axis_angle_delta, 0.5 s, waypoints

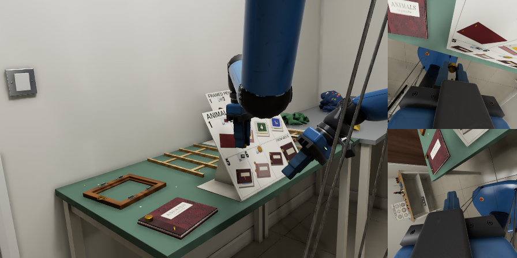R 252 -85 133, 45 57 -68, -6 -74 -67, 0. L 421 -108 183, 0 0 -100, 14 -99 0, 22. Base. Camera -161 622 433, 72 -66 -21, -68 -73 -5

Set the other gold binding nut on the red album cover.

right position: 0.0 -0.1 0.0; rotation: 0.96 0.21 0.16 0.1; gripper: 0.1
left position: 0.0 -0.1 0.0; rotation: 0.98 0.21 0.02 0.1; gripper: 0.0
base: -0.3 1.5 0.5
